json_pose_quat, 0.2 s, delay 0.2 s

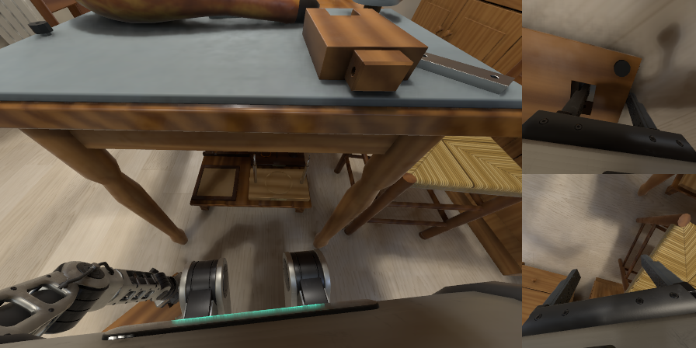R 170 -580 628, 0 0 -100, 91 42 0, 109. L 198 310 16, 0 0 -100, 59 -81 0, 66. Base. Head -5 53. Camera 114 -7 880, 60 -5 -80, -9 -100 0
{"right": {"position": [0.170, -0.580, 0.628], "rotation": [0.001, -0.538, -0.843, 0.000], "gripper": 0.109}, "left": {"position": [0.198, 0.310, 0.016], "rotation": [0.000, 0.950, 0.312, 0.001], "gripper": 0.066}, "base": [0.000, 0.000, 0.000], "head": [-0.089, 0.925]}

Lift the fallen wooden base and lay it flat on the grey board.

{"left": {"rotation": [0.000, 0.950, 0.312, 0.000], "gripper": 0.034}}
